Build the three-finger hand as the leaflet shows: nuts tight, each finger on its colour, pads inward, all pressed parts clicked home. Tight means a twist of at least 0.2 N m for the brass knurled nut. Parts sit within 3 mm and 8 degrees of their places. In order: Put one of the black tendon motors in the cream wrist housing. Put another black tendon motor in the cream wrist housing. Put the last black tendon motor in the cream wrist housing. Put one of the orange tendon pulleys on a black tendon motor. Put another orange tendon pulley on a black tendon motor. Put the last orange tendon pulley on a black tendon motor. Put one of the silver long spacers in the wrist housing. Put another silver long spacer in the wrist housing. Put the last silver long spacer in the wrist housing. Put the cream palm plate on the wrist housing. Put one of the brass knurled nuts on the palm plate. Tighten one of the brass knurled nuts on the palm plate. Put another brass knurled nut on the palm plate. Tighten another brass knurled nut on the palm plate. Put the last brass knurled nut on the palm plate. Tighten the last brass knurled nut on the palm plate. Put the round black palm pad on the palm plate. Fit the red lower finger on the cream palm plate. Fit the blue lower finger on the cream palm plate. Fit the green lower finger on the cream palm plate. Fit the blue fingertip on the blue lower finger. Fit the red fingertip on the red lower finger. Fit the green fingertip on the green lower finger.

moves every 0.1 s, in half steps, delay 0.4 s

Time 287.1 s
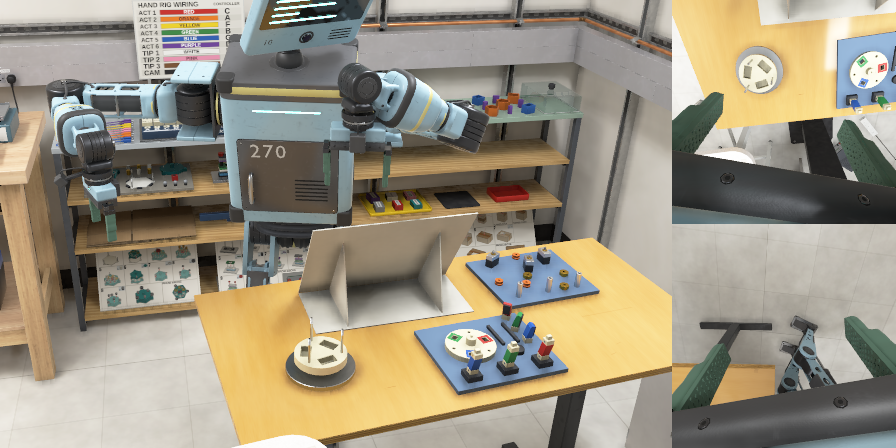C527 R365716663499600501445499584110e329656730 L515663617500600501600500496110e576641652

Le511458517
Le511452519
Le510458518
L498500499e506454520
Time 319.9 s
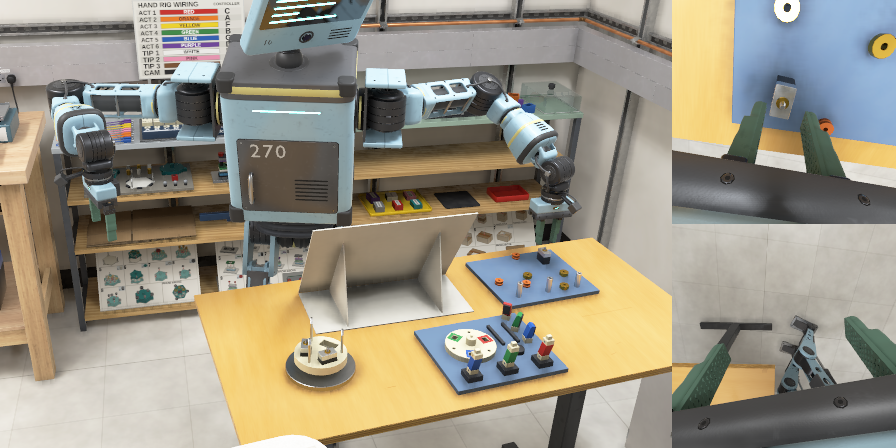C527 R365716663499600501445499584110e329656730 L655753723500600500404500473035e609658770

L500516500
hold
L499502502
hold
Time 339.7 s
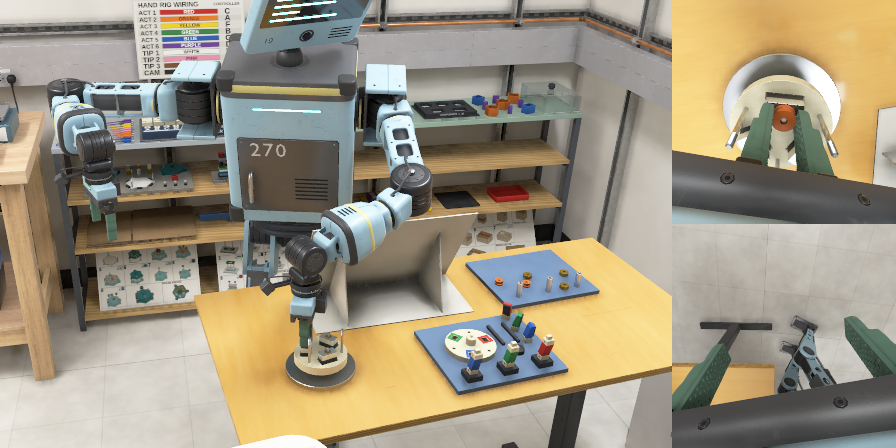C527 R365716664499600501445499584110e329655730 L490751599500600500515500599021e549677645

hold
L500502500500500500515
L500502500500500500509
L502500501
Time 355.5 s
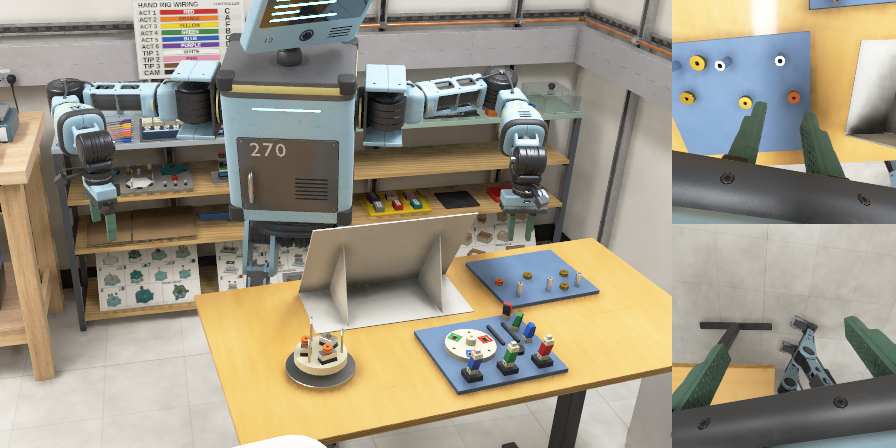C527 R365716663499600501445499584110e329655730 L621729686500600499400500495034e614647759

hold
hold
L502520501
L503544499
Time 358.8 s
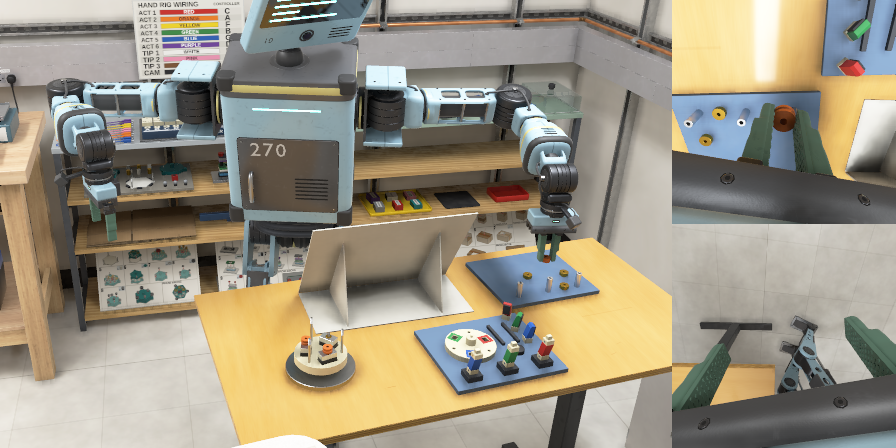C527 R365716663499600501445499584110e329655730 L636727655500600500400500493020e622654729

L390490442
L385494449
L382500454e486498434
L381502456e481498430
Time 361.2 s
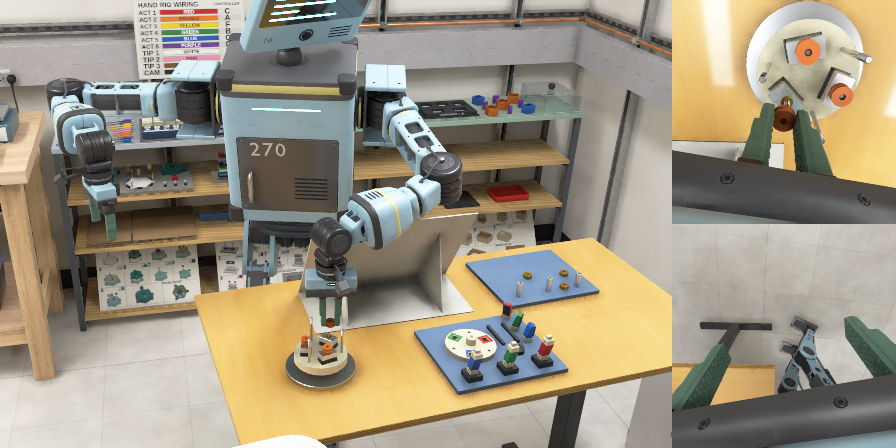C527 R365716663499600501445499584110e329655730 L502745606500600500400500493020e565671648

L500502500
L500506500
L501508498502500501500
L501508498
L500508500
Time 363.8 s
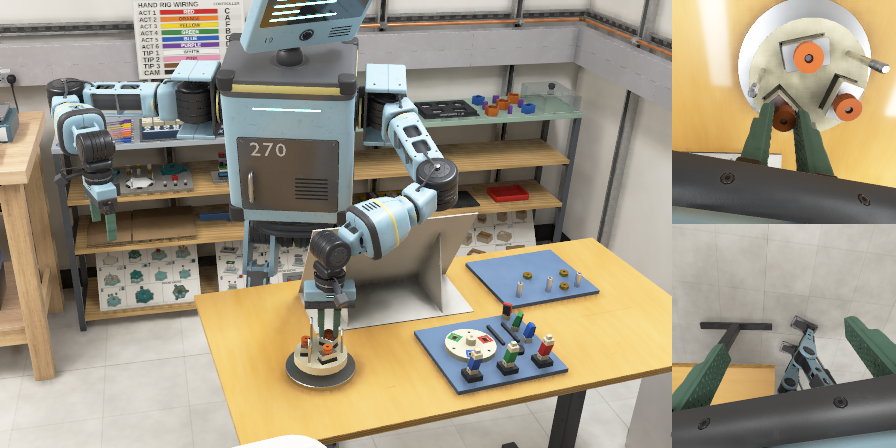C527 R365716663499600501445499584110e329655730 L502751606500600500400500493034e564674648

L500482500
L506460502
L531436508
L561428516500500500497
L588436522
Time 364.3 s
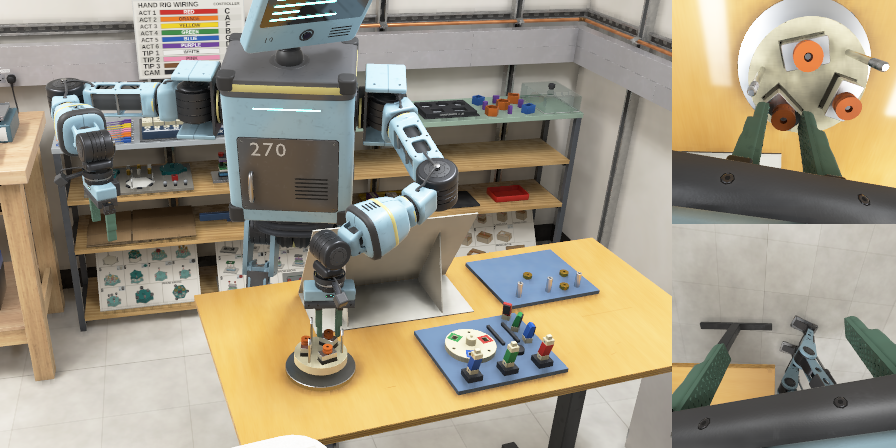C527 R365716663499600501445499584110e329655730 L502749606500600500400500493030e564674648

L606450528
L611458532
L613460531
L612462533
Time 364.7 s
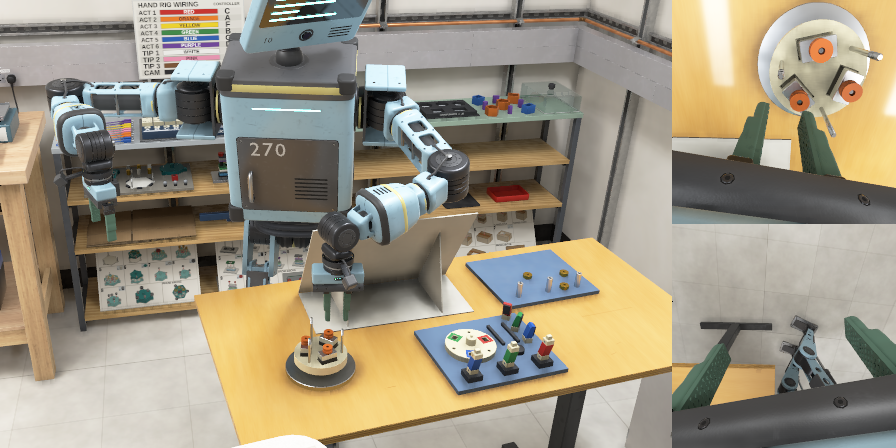C527 R365716663499600501445499584110e329655730 L511737608500600500400500493027e577666652

L613466535e576474574
L614472538e570476579
L614478541e564482585
L616482542
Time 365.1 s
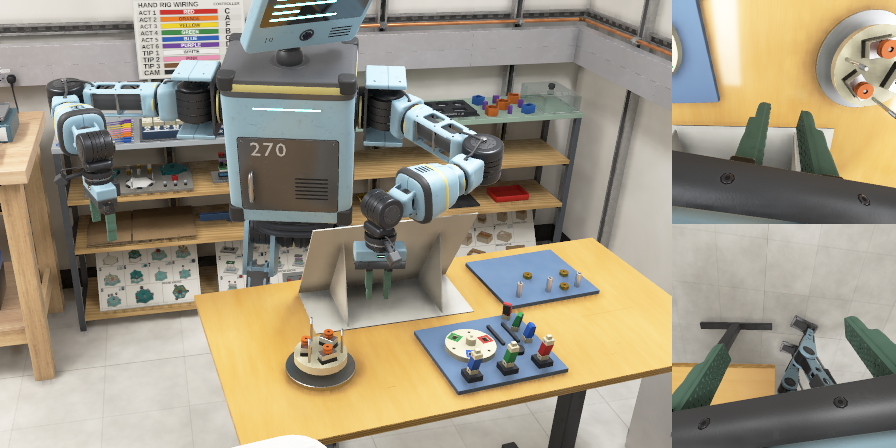C527 R365716663499600501445499584110e329655730 L538726616499600500400499493027e597661666

L616484545
L613488547
L613492547
L613496550501500498500
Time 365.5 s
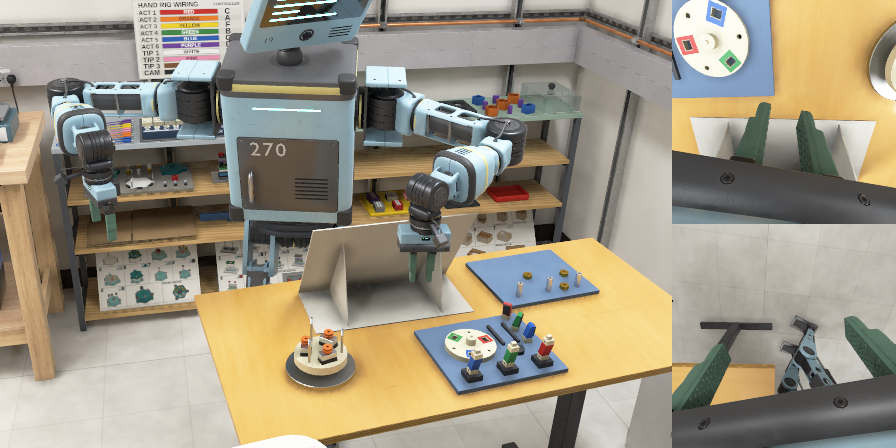C527 R365716663499600501445499584110e329655730 L563721624499600500400499493027e611657685

L613498550
L612500552
L613504554
L609510559
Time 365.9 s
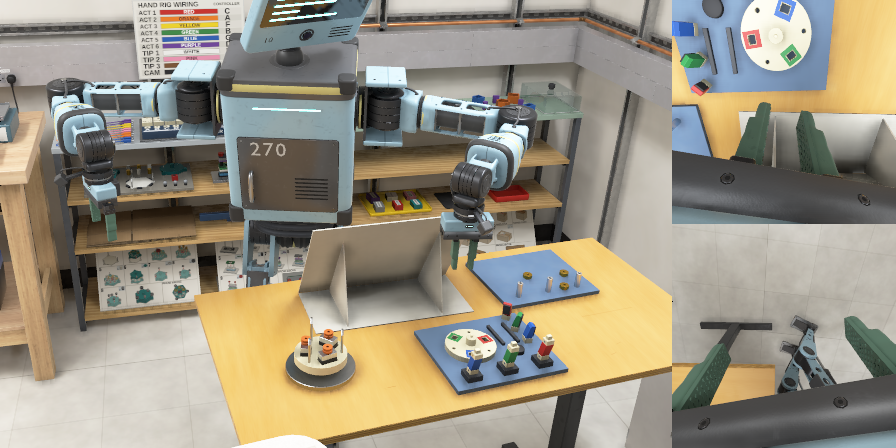C527 R365716663499600501445499584110e329655730 L585719633499600500400499493027e619656705

L604516561
L597528568e500500567
L584540572e497502560
L553562575e496500554
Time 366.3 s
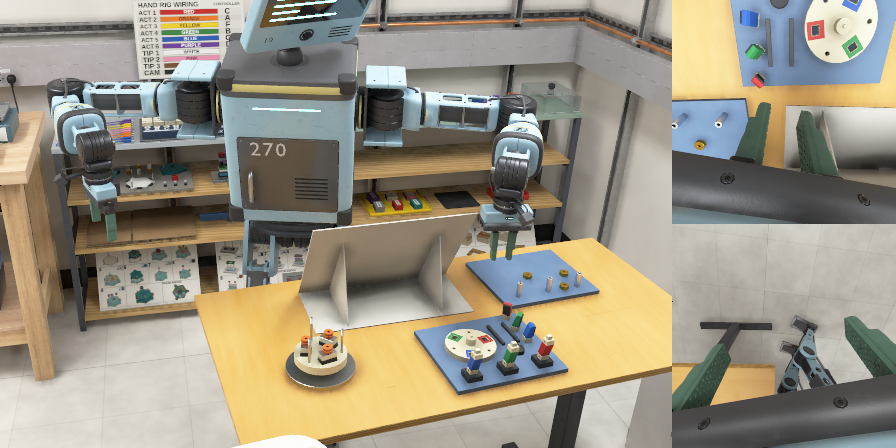C527 R365716663499600501445499584110e329655730 L609720644500600500400500493027e622654722

L522582576e494496549
L494588568e494496539
L482590560
L485570538
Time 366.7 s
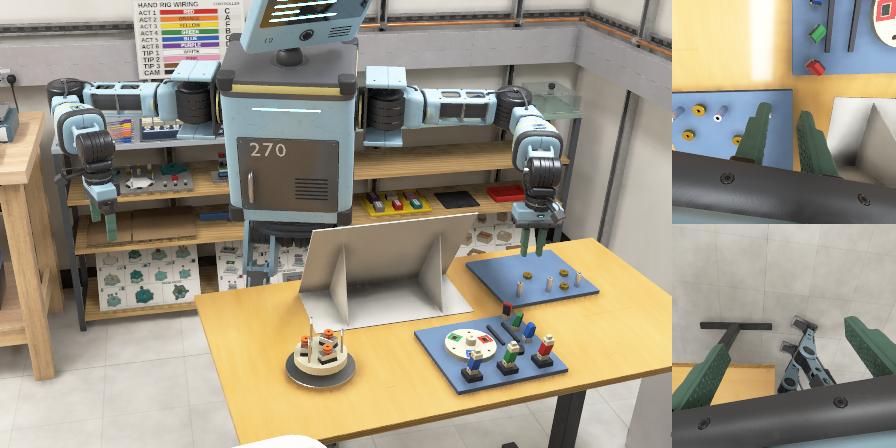C527 R365716663499600501445499584110e329655730 L629729661500600500400500493027e621654736

L491550521
L496528509
hold
hold
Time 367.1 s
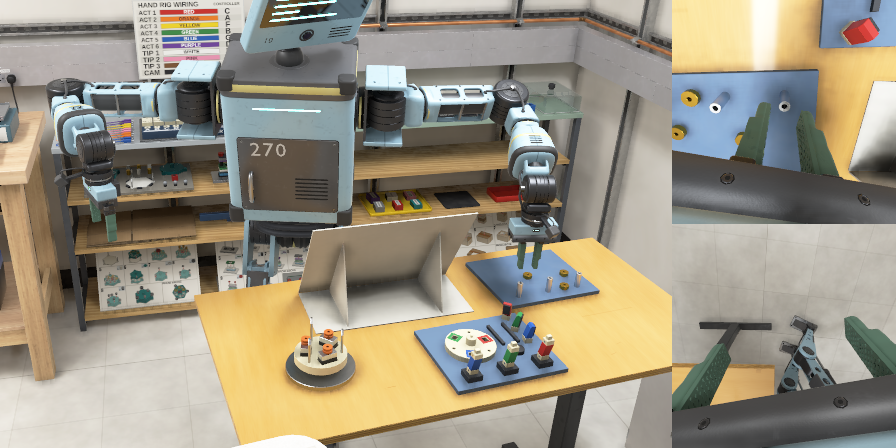C527 R365716663499600501445499584110e329655730 L628747674500600500400500493027e620653741

hold
L499516497
L499534497
L501542498
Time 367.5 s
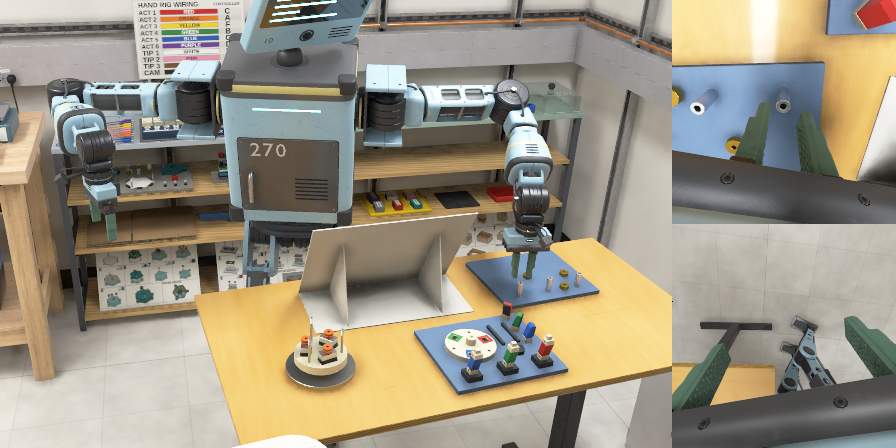C527 R365716663499600501445499584110e329655730 L627751675500600500400500493027e621653740

L500538500
L500522500
L500506500
hold
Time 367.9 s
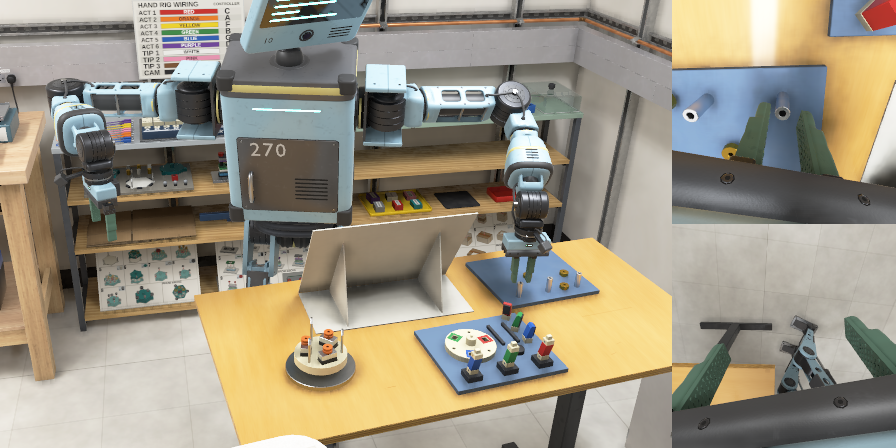C527 R365716663499600501445499584110e329655730 L627757675500600500400500493027e621654736

hold
L500500500501502498481
hold
L500500500500500500500
hold
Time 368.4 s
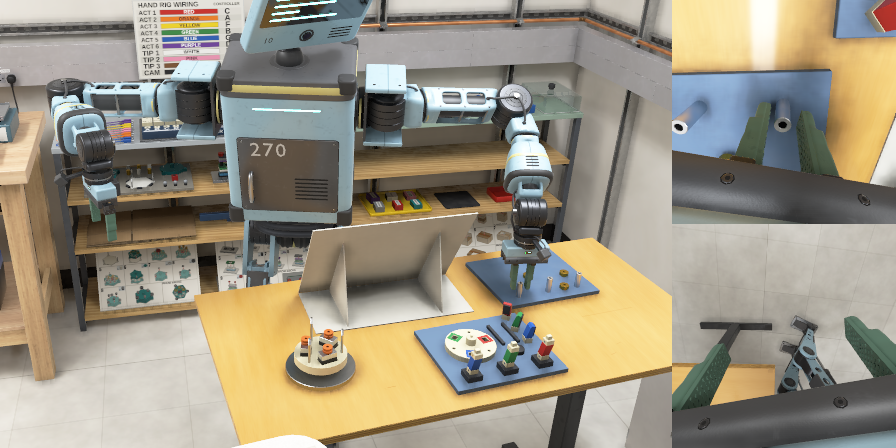C527 R365716663499600501445499584110e329655730 L627759675500600500400500493027e621655734

L500490500
L500470500
L502442494e496494531
L506414483e495498533
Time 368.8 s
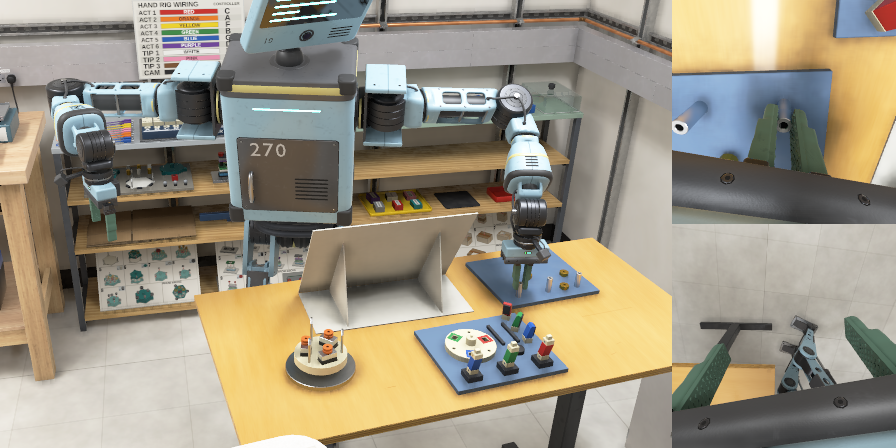C527 R365716663499600501445499584110e329655730 L627759675500600500400500493014e621655734

L513396465e497498519
L519398448e501502491
L509404432
L482416421
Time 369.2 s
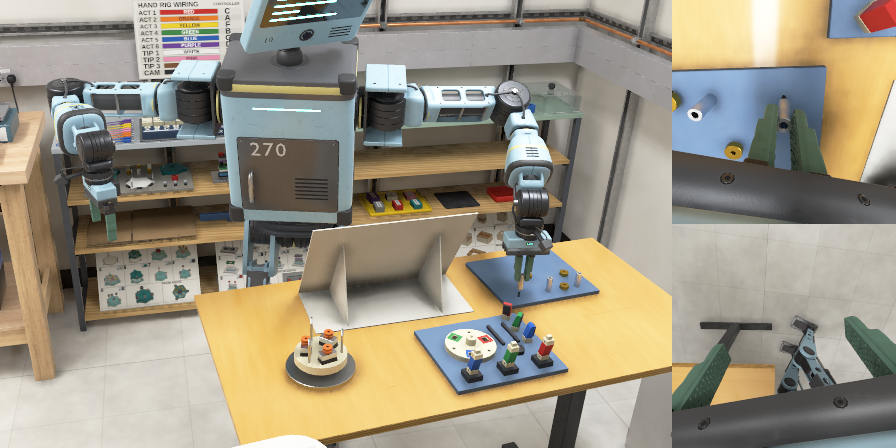C527 R365716663499600501445499584110e329655730 L628744672500600500400500493014e621654740

L450434420
L420456424
L403472429
L396484437
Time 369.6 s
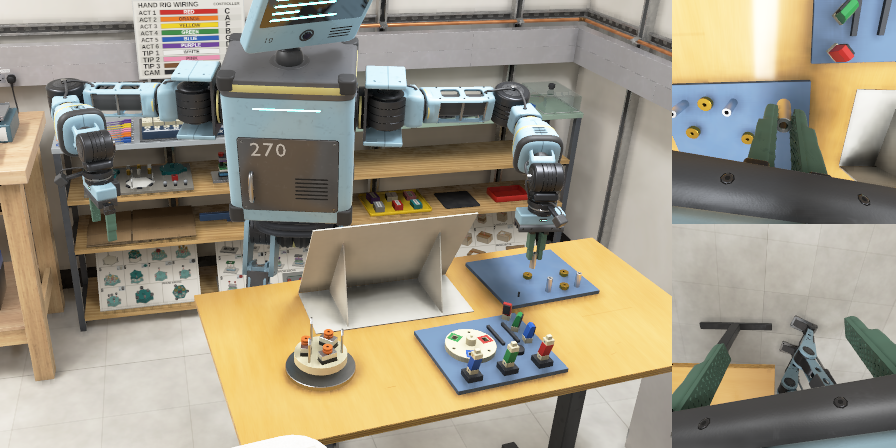C527 R365716663499600501445499584110e329655730 L628727659500600500400500493014e621654734

L392490442
L388496444
L387498446
L386502447e479502412
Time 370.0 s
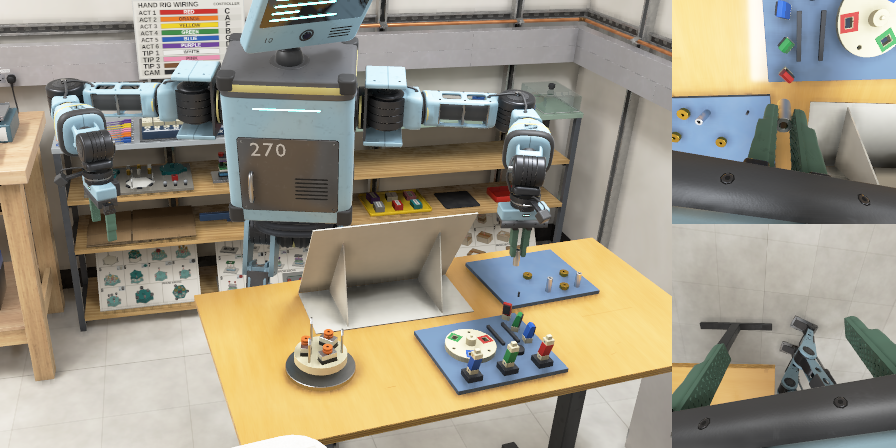C527 R365716663499600501445499584110e329655730 L609719644501600501400501493013e622655720

L386502447e472498410
L386502447
L388506448
L387506446
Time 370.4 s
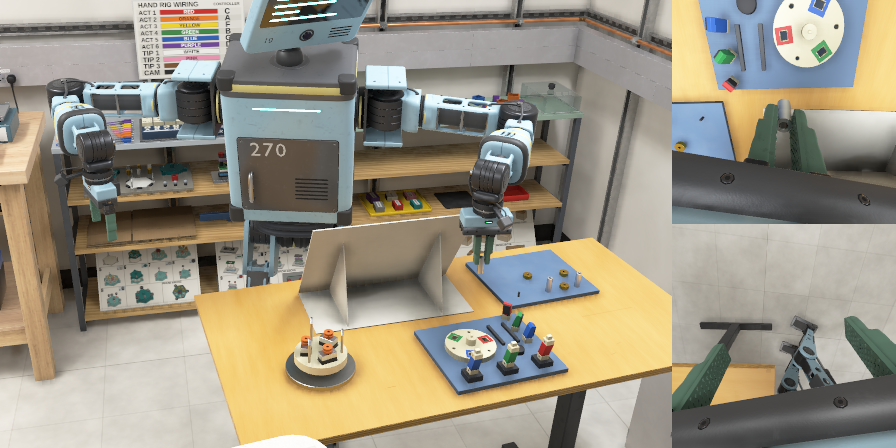C527 R365716663499600501445499584110e329655730 L581719631501600501400501493013e618656701

L386508447
L386508447e432504410
L389508447e424502415
L389510447e417506422
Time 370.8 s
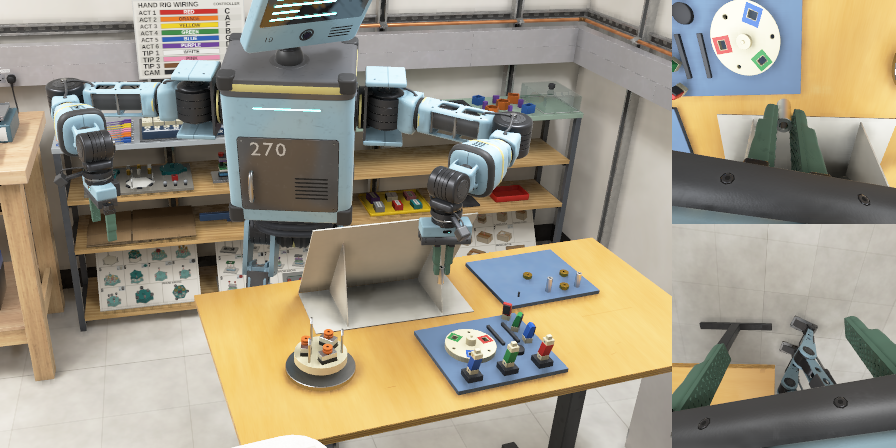C527 R365716663499600501445499584110e329655730 L557720620501600501400501493013e609658680

L389512447499500502500e409510427
L389514447
L389518447
L388514444
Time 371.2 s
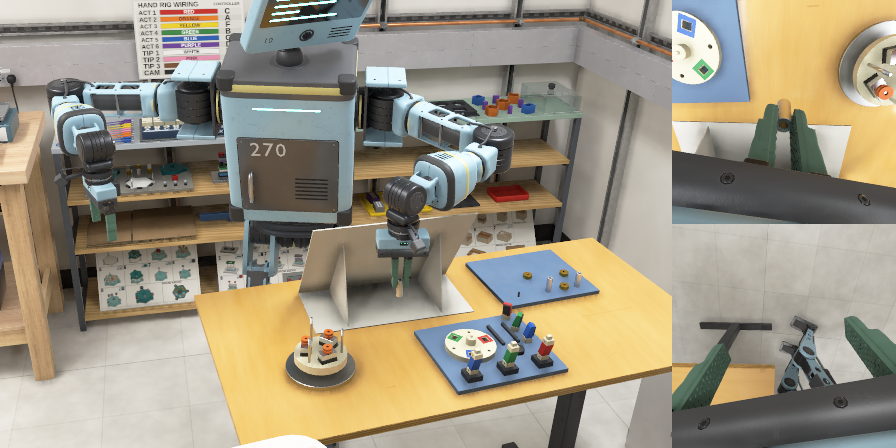C527 R365716663499600501445499584110e329655730 L535722610501600501400501493013e592659661

L392516446500500500500
L396520451
L415524459
L446528472
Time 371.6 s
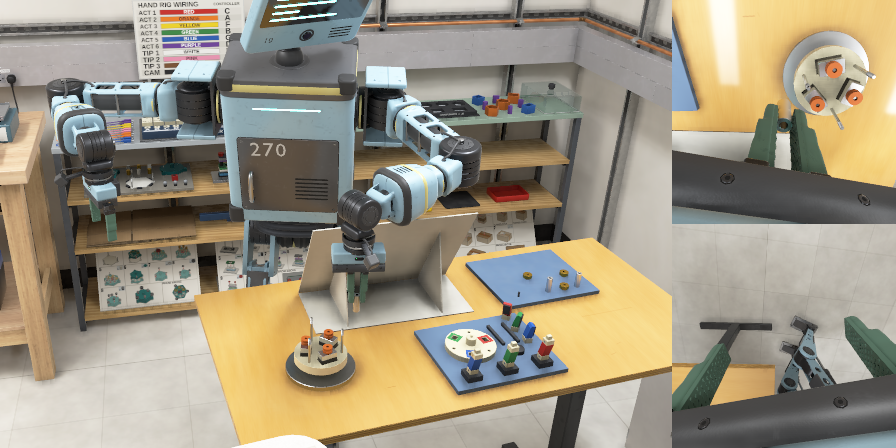C527 R365716663499600501445499584110e329655730 L508726597500600501400501493013e569662648

L475524486
L494512494
hold
hold
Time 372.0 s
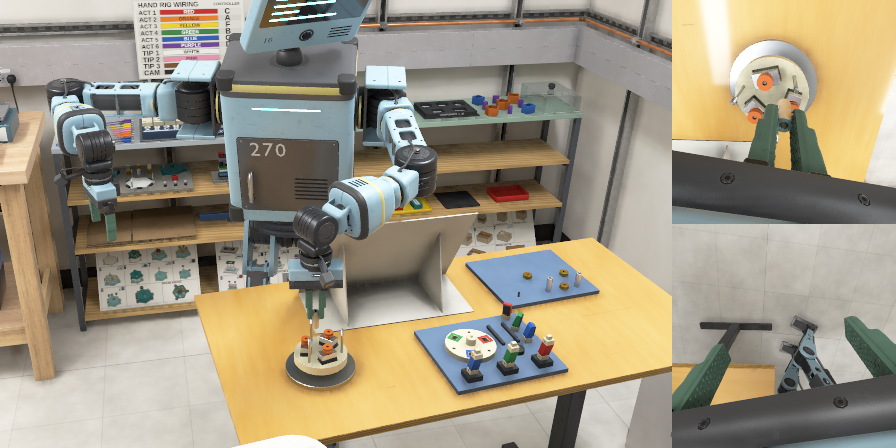C527 R365716663499600501445499584110e329655730 L492731589501600501400501493013e547665643

L500500500
L500504500
L500508500
L501512498499500502500
L501510498
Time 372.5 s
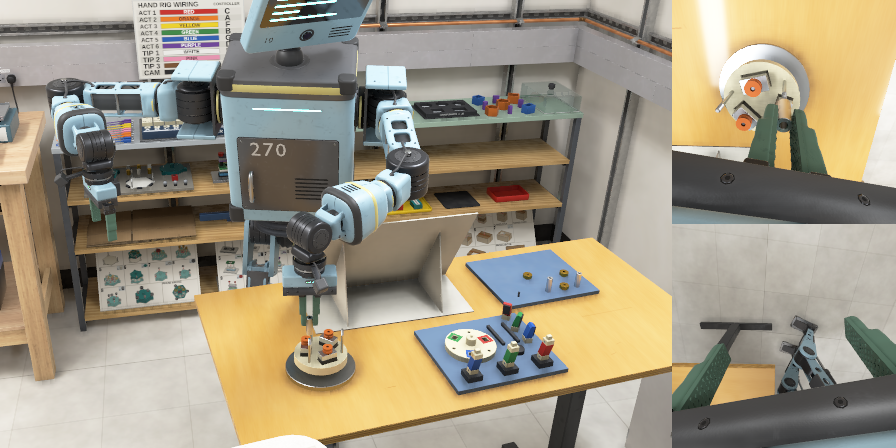C527 R365716663499600501445499584110e329655730 L492732589501600501400501493013e546666643

L500510500
L500510500
L500510500
L500510500
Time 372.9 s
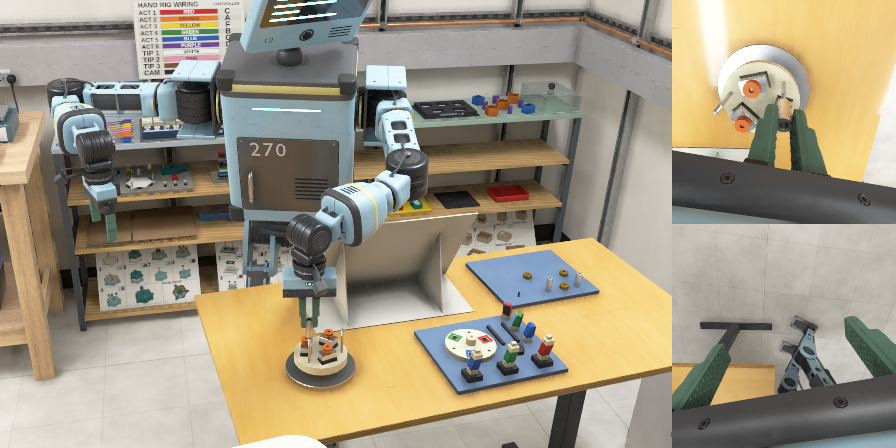C527 R365716663499600501445499584110e329655730 L492734589500600501400500493013e546667643

L500510500
L500506500
hold
hold
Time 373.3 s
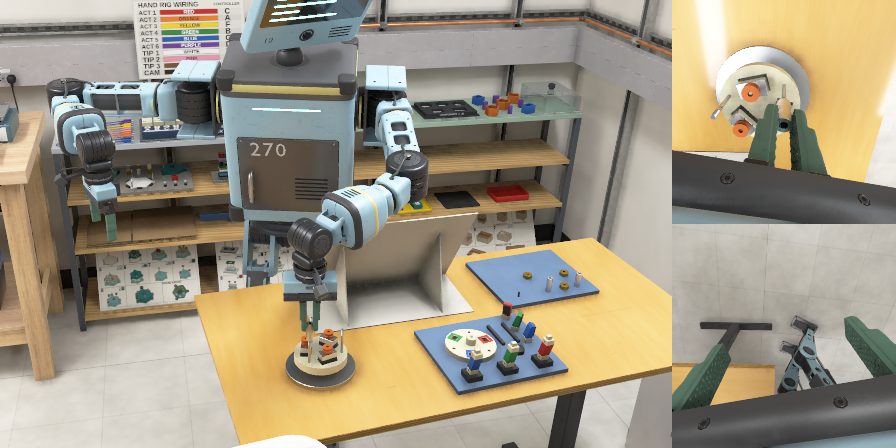C527 R365716663499600501445499584110e329655730 L492736589500600500400500493013e545668643

L500520500
L500542500
L500556500
L500554500
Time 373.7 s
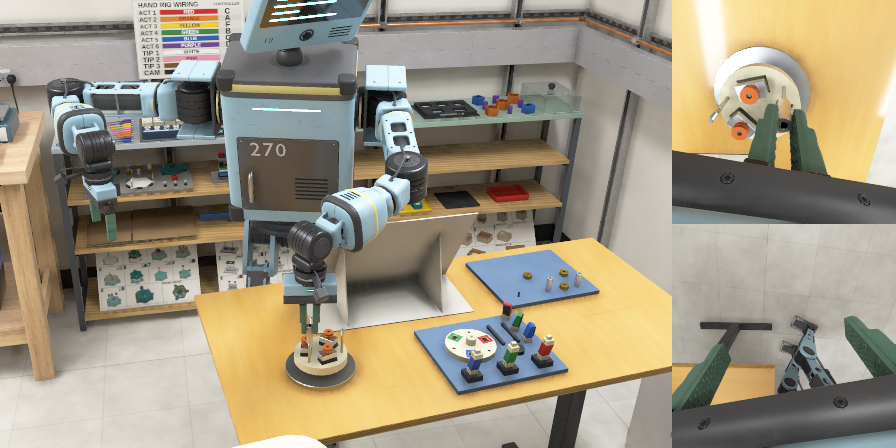C527 R365716663499600501445499584110e329655730 L492737589500600500400500493013e545668643

L500542500
L500526500
L500512500
hold
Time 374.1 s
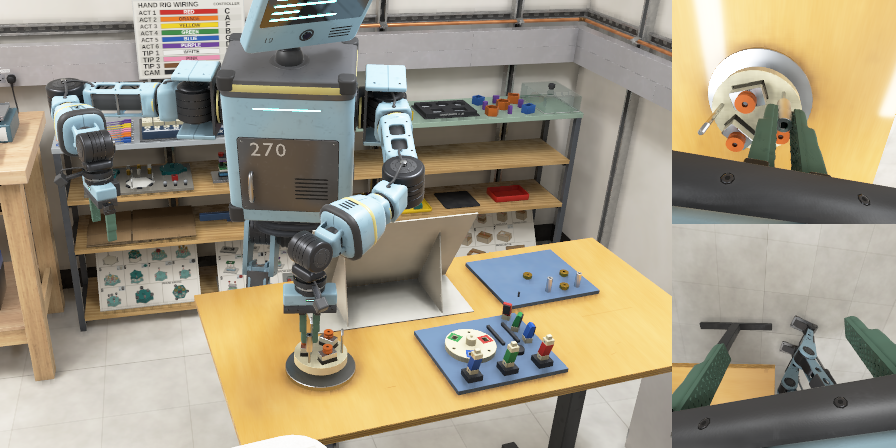C527 R365716663499600501445499584110e329655730 L492746589500600501400500493013e543674644

hold
L500502500500500500515
L500502500502500501510
hold
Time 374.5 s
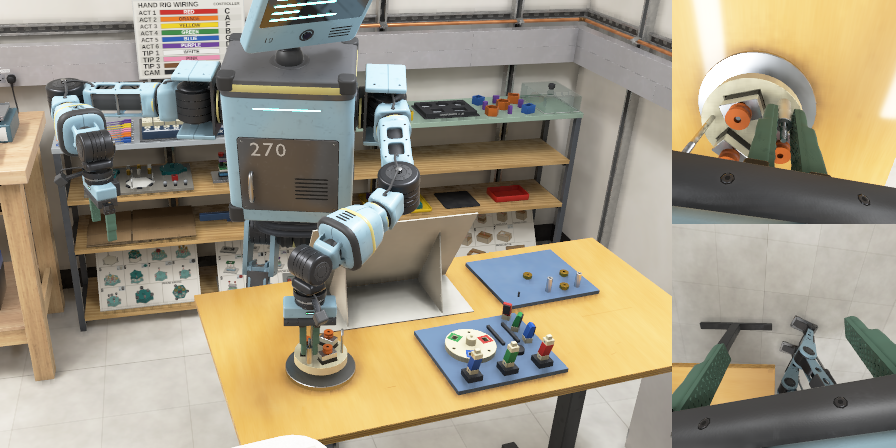C527 R365716663499600501445499584110e329655730 L492750589500600500400500493013e542676644

L500498500500500500500
hold
hold
hold
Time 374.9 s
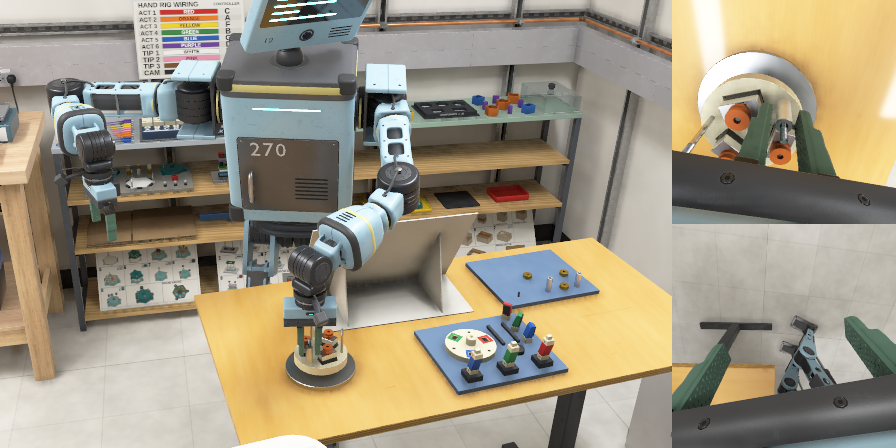C527 R365716663499600501445499584110e329655730 L492751589499600501400499493023e541676644

L500480500
L502454501
L509420504
L526404512
L556412527
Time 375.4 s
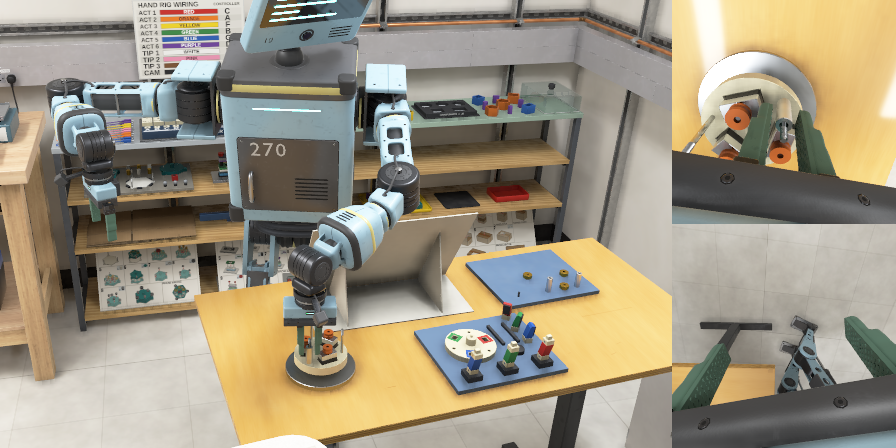C527 R365716663499600501445499584110e329655730 L492749589500600501400500493023e542675644

L588436545500500500504
L608462554
L613476557e619478544
L613482557
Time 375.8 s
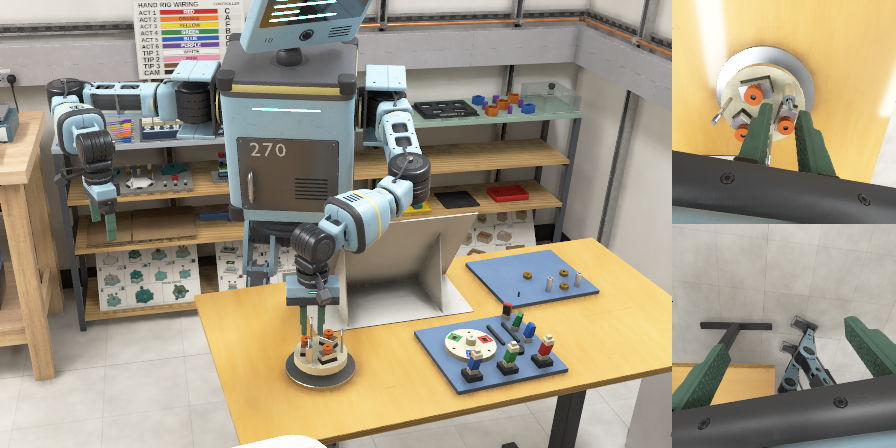C527 R365716663499600501445499584110e329655730 L496733590500600500400500493023e554665644

L613484557
L615486558
L615486558
L615488558501500498500
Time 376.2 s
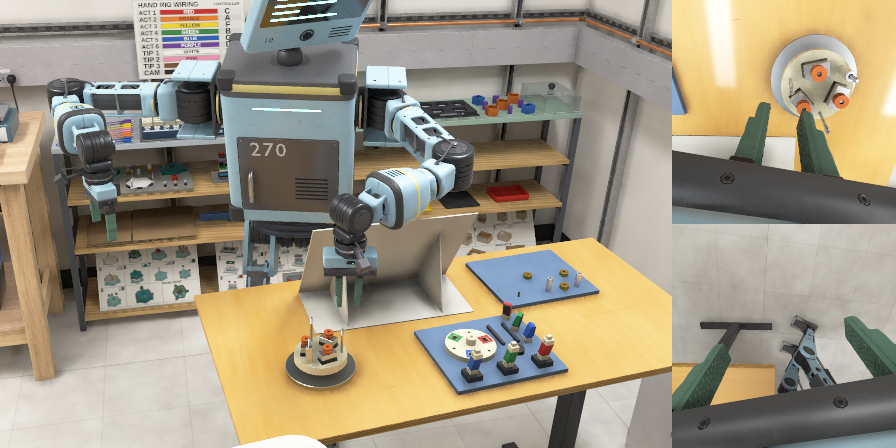C527 R365716663499600501445499584110e329655730 L522724603499600500400499493027e581661653

L616490557
L616492557
L616492557
L614494555
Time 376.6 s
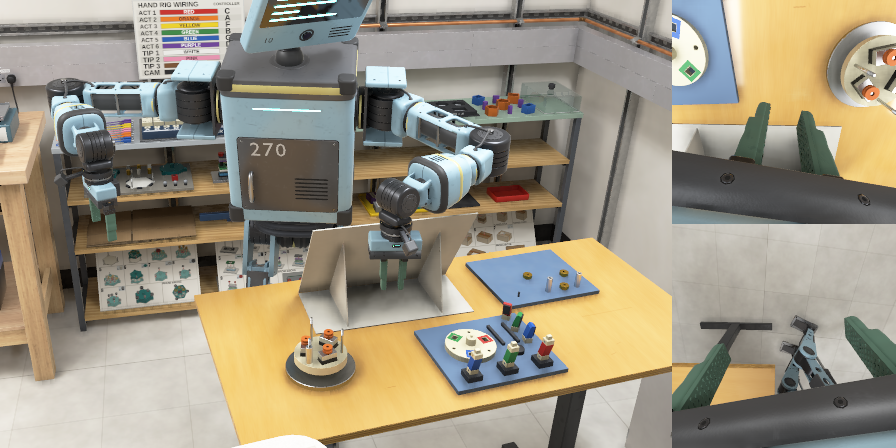C527 R365716663499600501445499584110e329655730 L546721616500600500400500493027e601659670

L616496557
L616498557
L616498557
L614500555
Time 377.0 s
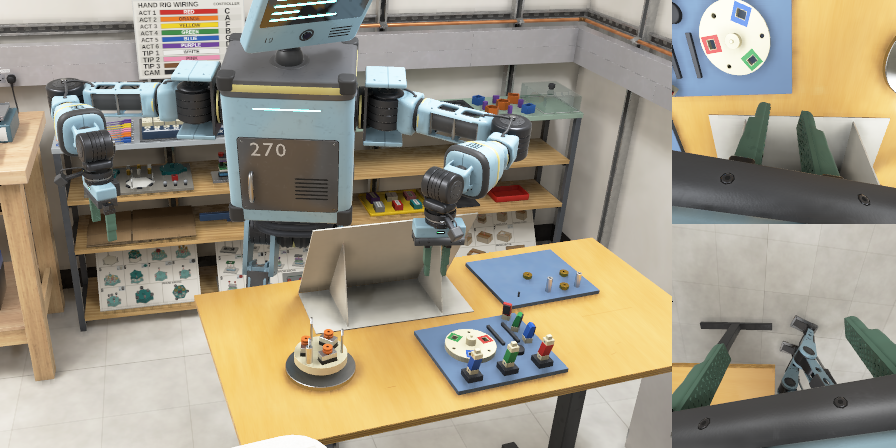C527 R365716663499600501445499584110e329655730 L571719628500600500400500493027e615657692

L614502555
L615508558
L614510560e504496574
L610516562e500502567
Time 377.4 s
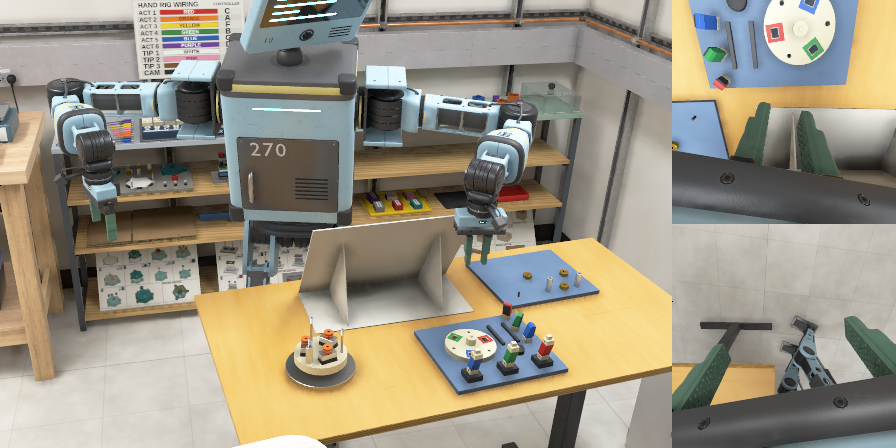C527 R365716663499600501445499584110e329655730 L593719638499600500400499493027e621656713

L607522563
L605528566
L604534568
L597542568
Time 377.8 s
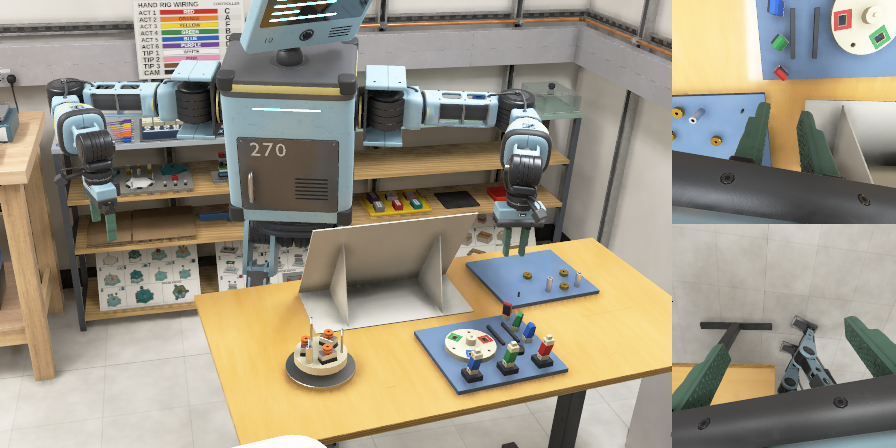C527 R365716663499600501445499584110e329655730 L618721651499600500400499493027e622654729

L592550572e496504528
L588556574e498508518
L585560572e498510511
L578562570
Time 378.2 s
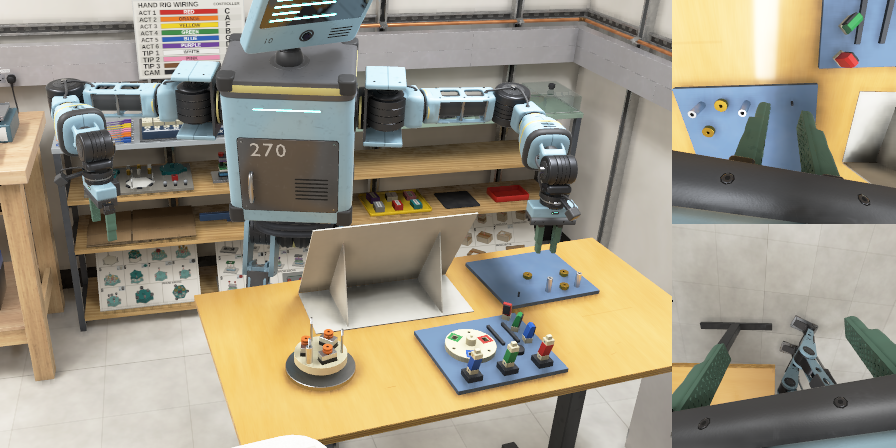C527 R365716663499600501445499584110e329655730 L641727665499600500400499493027e621653738

L574560562
L551554546
L530542524
L511522509
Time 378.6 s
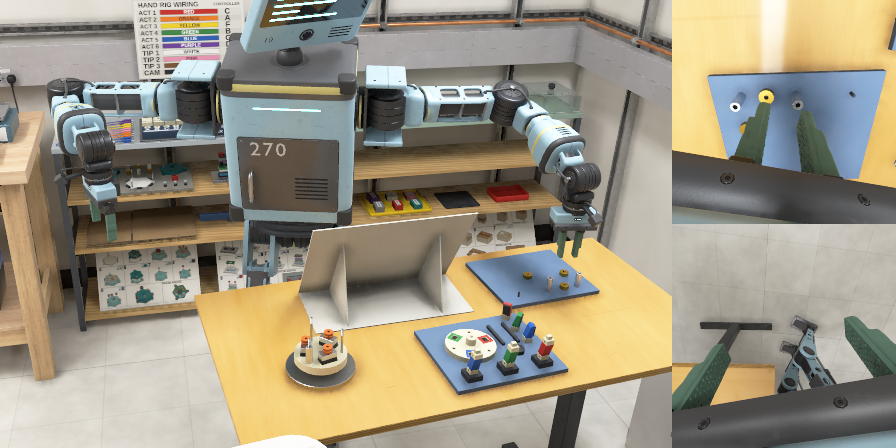C527 R365716663499600501445499584110e329655730 L662741683500600500400500493027e621655740

hold
L500500500
hold
L500504500
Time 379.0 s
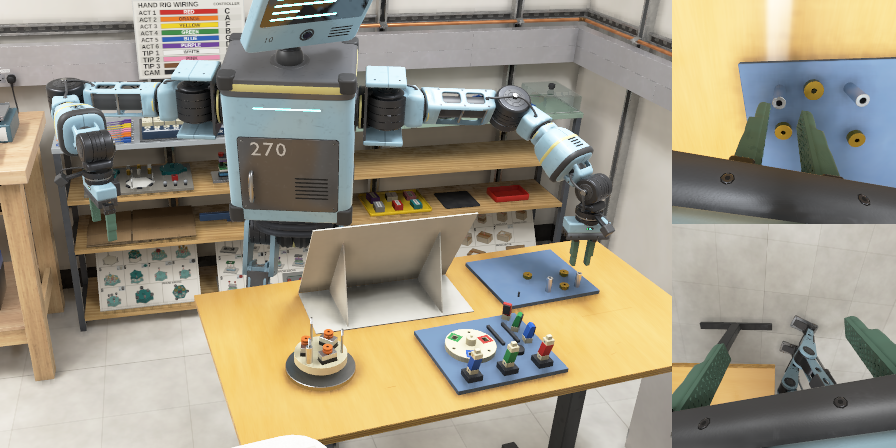C527 R365716663499600501445499584110e329655730 L670750689500600500400500493027e621657736

L499518497
L501534496
L501542496
L502538497
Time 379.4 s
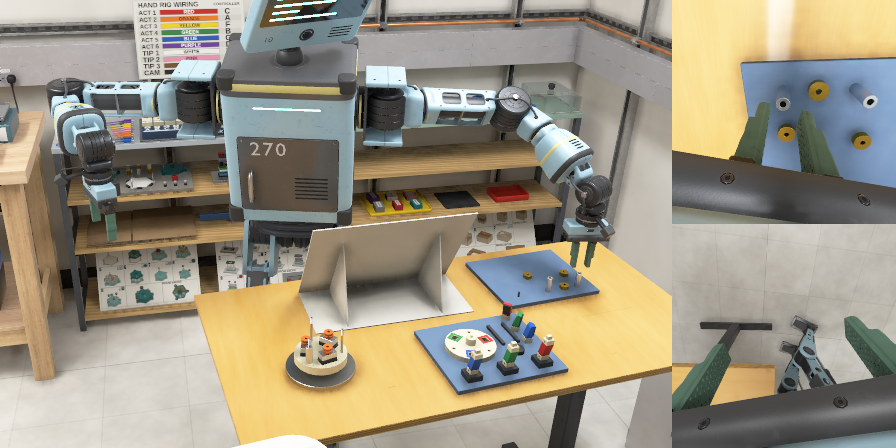C527 R365716663499600501445499584110e329655730 L670751690500600500400500493027e621657736

L503524499
hold
hold
hold
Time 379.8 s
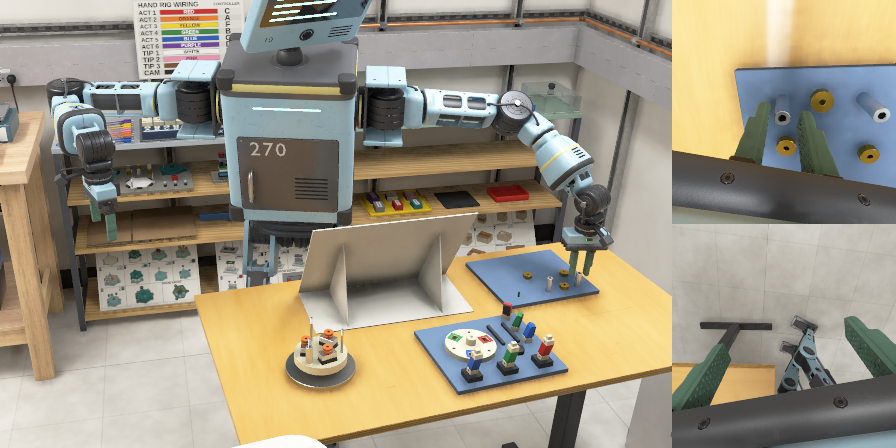C527 R365716663499600501445499584110e329655730 L670759689500600500400500493027e622659729

L500500500500502500480
hold
hold
hold
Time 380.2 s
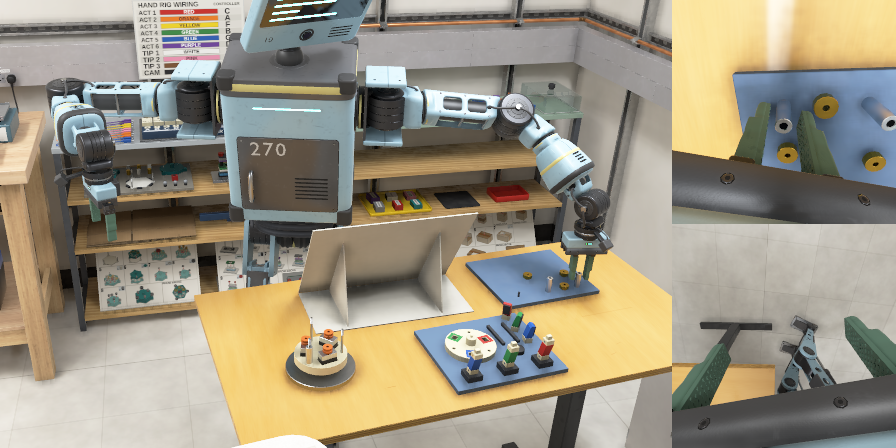C527 R365716663499600501445499584110e329655730 L670760689500600500400500493027e622659728

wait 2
L500488500
L500468500
L488444492499498502500
L471418479
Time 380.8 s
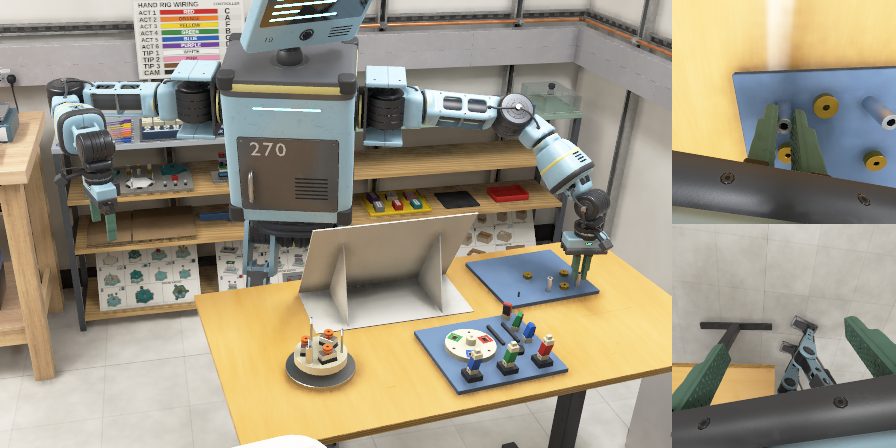C527 R365716663499600501445499584110e329655730 L670760689500600500400500494014e622659728

L453410462500500500500
L433420442
L420434429
L412440426
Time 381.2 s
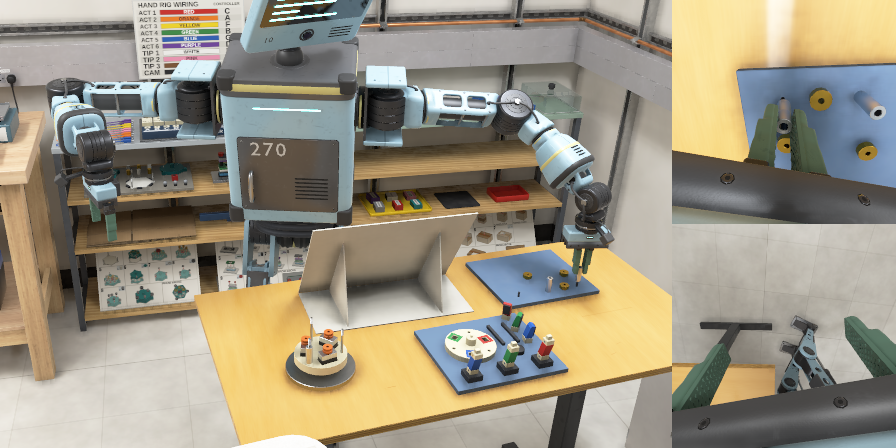C527 R365716663499600501445499584110e329655730 L669751688500600499400500493014e621656737

L409444427
L406450429e503506481
L402458431
L397466431500500500500
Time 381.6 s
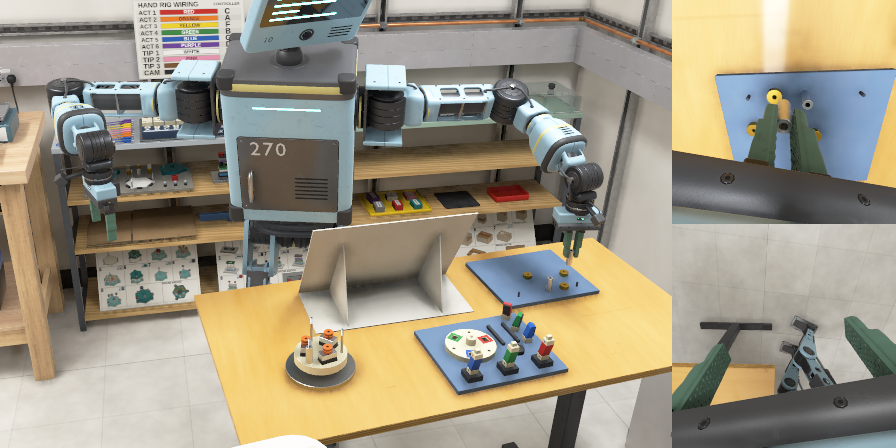C527 R365716663499600501445499584110e329655730 L651732673500600499400500494014e621652740

L395474434
L391478436
L390484438
L388490441
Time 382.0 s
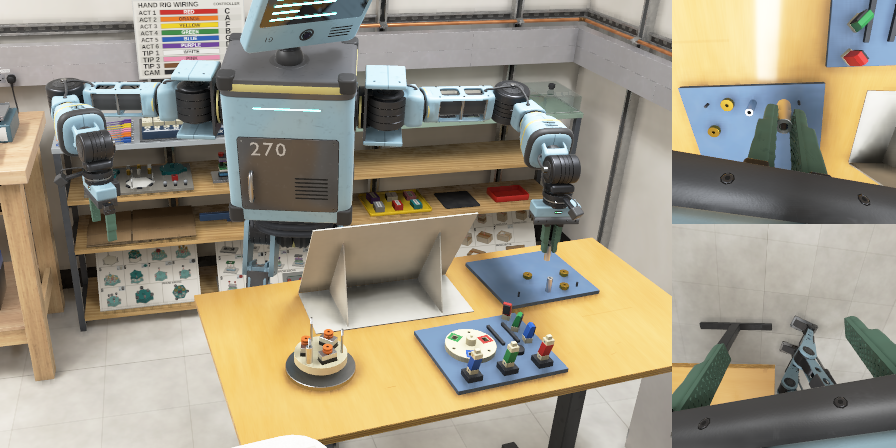C527 R365716663499600501445499584110e329655730 L633724660500600500400500494014e621653734

L385494442
L384496443
L383500445
L384502448e476508405
